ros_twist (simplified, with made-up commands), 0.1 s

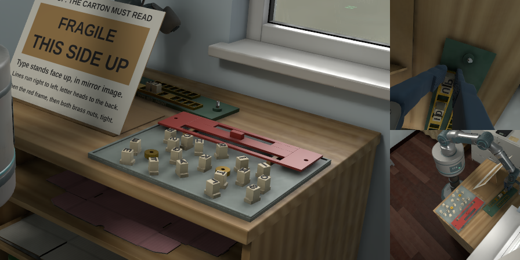R 638 333 36, 1 0 -100, 97 24 1, 19. Base. Camera -241 -1151 576, 56 74 -37, 81 -58 6

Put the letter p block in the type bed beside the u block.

twist: {linear: {x: 0.000, y: 0.000, z: 0.000}, angular: {x: 0.00, y: 0.00, z: 0.00}}
gripper: {position: 0.034}
cmd_vel: {linear: {x: 0.000, y: 0.000}, angular: {z: 0.00}}
